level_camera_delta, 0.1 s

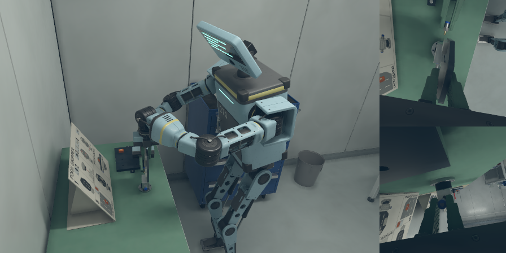R -171 957 1188, 15 41 -90, 99 0 17, 13. L -148 818 1109, -1 100 0, 98 1 18, 16. Camera 1008, 3 51 86, 100 -6 0

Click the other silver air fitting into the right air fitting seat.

R500505495500500500487 L501519499500499500484
